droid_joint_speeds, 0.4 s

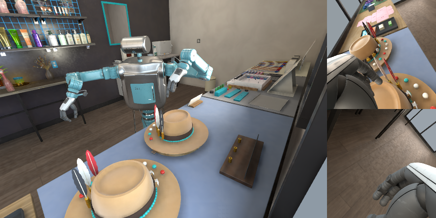R joints 99 71 -82 112 58 -86 73, 540 -400 886, -9 1 -100, 84 -54 -8, 25, tips 15 27 124, 24 67 125, 6 67 125. L joints 98 57 -54 99 92 -82 24, 559 248 1042, -10 -25 -96, -93 37 0, 47, tips 15 -5 124, 15 -90 126, 6 -43 74. Torso joints 185. Base. Camera 1339 266 1320, -90 -8 -44, -6 100 -6

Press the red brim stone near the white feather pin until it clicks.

[0.00, 0.00, 0.00, 0.00, 0.00, 0.00, 0.00, 0.74, 0.000, 0.000, 0.000, 0.000, 0.000, 0.000, 0.000, 0.000, 0.000, 0.02, -0.22, -0.36, 0.57, -0.87, -0.13, 0.16, 0.78, 0.000, -0.033, 0.001, -0.001, 0.044, 0.000, 0.000, 0.000, 0.000, 0.000, 0.000, 0.000, 0.000]
